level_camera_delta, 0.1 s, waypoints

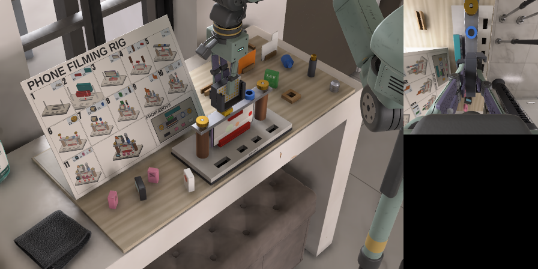R 55 826 1072, 0 100 0, 68 0 -74, 19. Base. Camera 1039, 0 68 74, 100 0 0

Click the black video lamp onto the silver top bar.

R501508500500500500491 B500500500
